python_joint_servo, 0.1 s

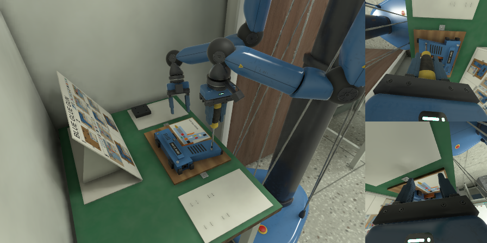R joints 28 -6 82 28 -87 -112, 366 -247 827, 9 49 -87, -98 18 0, 60. L joints -37 -3 110 0 -107 -55, 345 18 966, 0 0 -100, 100 -4 0, 30. Torso joints 832. Base. Camera 660 542 1432, -28 -73 -62, -93 37 -1
right.servo_j([0.487, -0.097, 1.429, 0.497, -1.515, -1.949])
right.gripper.move(0.060)
left.servo_j([-0.642, -0.056, 1.922, -0.004, -1.867, -0.967])
left.gripper.move(0.030)
torso.move(0.832)
base.move(0.000, 0.000, 0.000)

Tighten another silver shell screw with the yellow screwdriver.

right.servo_j([0.487, -0.096, 1.428, 0.497, -1.515, -1.948])
left.servo_j([-0.642, -0.058, 1.915, -0.004, -1.856, -1.482])
left.gripper.move(0.000)
